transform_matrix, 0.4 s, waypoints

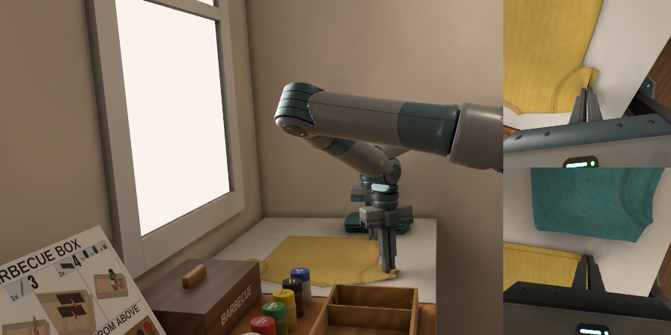R 591 -217 794, 1 -1 -100, -95 -31 0, 4. L 429 44 795, 0 -1 -100, -66 -75 0, 4. Base. Camera -111 1262 1258, 62 -77 -13, -79 -61 -8
right matrix: 0.308 -0.951 0.007 0.591 -0.951 -0.308 -0.005 -0.217 0.007 -0.005 -1.000 0.794; gripper: 0.004
left matrix: 0.752 -0.659 0.000 0.429 -0.659 -0.752 -0.006 0.044 0.004 0.005 -1.000 0.795; gripper: 0.004
base: 0.000 0.000 0.000

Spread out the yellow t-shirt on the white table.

right matrix: 0.308 -0.951 -0.041 0.592 -0.951 -0.308 -0.006 -0.217 -0.007 0.041 -0.999 0.797; gripper: 0.005
left matrix: 0.746 -0.664 -0.045 0.432 -0.665 -0.747 -0.009 0.045 -0.028 0.037 -0.999 0.810; gripper: 0.005
